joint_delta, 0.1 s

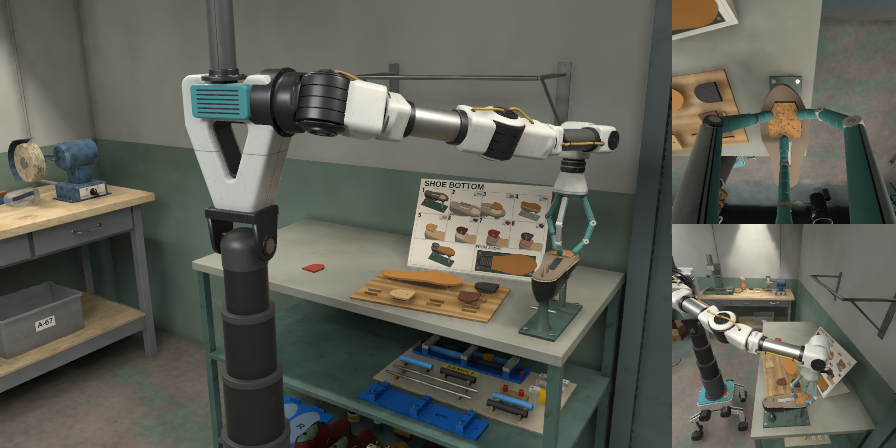R joints 70 48 -57 24 -113 90 -77, 594 -590 974, -11 2 -99, -62 -78 5, 42, tips 0 -25 199, 25 14 199, -24 14 199. Torso joints 507. Base. Camera -1046 -797 1501, 85 45 -27, 46 -88 -3

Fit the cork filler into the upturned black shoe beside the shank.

R500496500491500497495485t500511498i487492496m515492496
